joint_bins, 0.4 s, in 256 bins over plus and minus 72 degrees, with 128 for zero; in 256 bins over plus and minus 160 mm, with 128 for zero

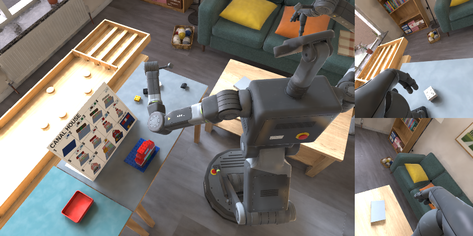R joints 100 47 -65 114 -106 101 -119, 453 -182 421, 0 0 -100, 100 0 0, 96, tips 15 -12 123, 21 106 124, 4 106 125, -13 107 122, -28 104 102. L joints 8 57 6 89 53 -65 6, 459 537 112, -1 -1 -100, -99 -16 1, 43, tips 15 -17 125, 24 -76 126, 6 -76 125, -10 -40 66, -22 -39 60. Torso joints 313. Base. Camera -508 416 1207, 53 1 -85, -5 -100 -4

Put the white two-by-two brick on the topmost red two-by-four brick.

128 128 128 128 128 128 128 255 128 128 128 128 128 128 128 128 128 128 128 128 128 128 128 140 117 115 111 117 137 127 115 128 128 128 128 128 128 128 128 128 128 128 128 128 128 128 128 128 128 128
